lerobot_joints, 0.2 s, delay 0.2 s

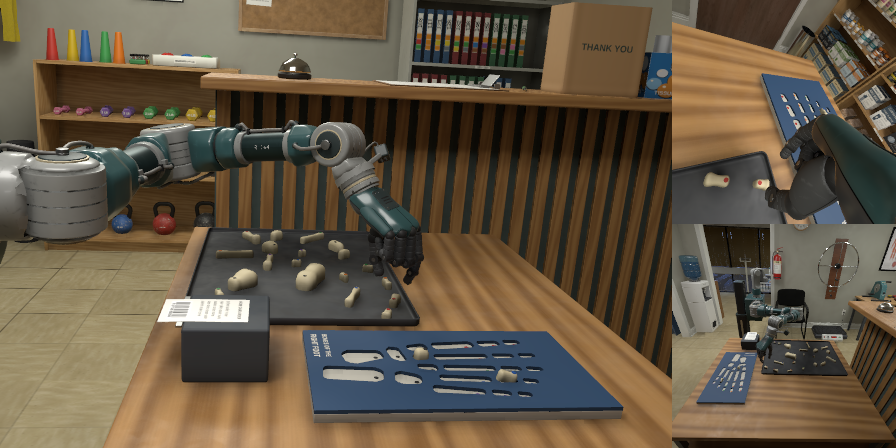R joints 92 13 80 110 -99 -61 13, 173 -633 84, 4 -4 -100, -71 -71 0, 23, tips 15 21 124, 15 73 125, 6 43 74, -10 40 66, -21 40 58. Torso joints 500. Base. Camera -770 -388 413, 96 -15 -26, -14 -99 6
{"j1.pos": 91.5, "j2.pos": 13.4, "j3.pos": 80.4, "j4.pos": 110.0, "j5.pos": -99.0, "j6.pos": -61.2, "j7.pos": 13.0, "grip.pos": 23, "thumb_x.pos": 14.8, "thumb_y.pos": 20.6, "thumb_z.pos": 124.4, "index_x.pos": 15.4, "index_y.pos": 72.9, "index_z.pos": 125.4, "middle_x.pos": 6.2, "middle_y.pos": 43.4, "middle_z.pos": 74.3, "ring_x.pos": -9.9, "ring_y.pos": 40.0, "ring_z.pos": 65.8, "little_x.pos": -21.3, "little_y.pos": 40.3, "little_z.pos": 58.4, "t1.pos": 500.2, "forward.pos": 0.0, "left.pos": 0.0, "turn_left.pos": 0.0}

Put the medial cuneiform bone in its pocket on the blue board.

{"j1.pos": 94.7, "j2.pos": 2.0, "j3.pos": 84.5, "j4.pos": 111.5, "j5.pos": -84.1, "j6.pos": -57.4, "j7.pos": -9.9, "grip.pos": 24, "thumb_x.pos": 14.9, "thumb_y.pos": 20.5, "thumb_z.pos": 124.4, "index_x.pos": 15.2, "index_y.pos": 72.7, "index_z.pos": 125.3, "middle_x.pos": 6.1, "middle_y.pos": 43.4, "middle_z.pos": 74.4, "ring_x.pos": -9.9, "ring_y.pos": 40.0, "ring_z.pos": 65.6, "little_x.pos": -21.4, "little_y.pos": 39.3, "little_z.pos": 59.3, "t1.pos": 507.7, "forward.pos": 0.1, "left.pos": 0.0, "turn_left.pos": 0.0}
